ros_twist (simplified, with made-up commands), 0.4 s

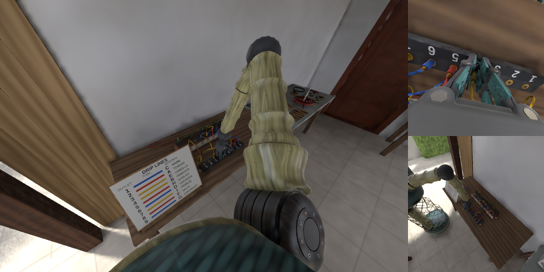R 498 -630 56, 5 -1 -100, 14 99 0, 12. Base. Head -45 42. Camera 107 -59 858, 53 -53 -66, -71 -70 0

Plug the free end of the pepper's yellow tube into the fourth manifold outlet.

twist: {linear: {x: -0.001, y: 0.000, z: -0.008}, angular: {x: 0.00, y: 0.00, z: 0.00}}
gripper: {position: 0.000}
cmd_vel: {linear: {x: 0.000, y: 0.000}, angular: {z: 0.000}}
head: {pan: 0.00, tilt: 0.00}
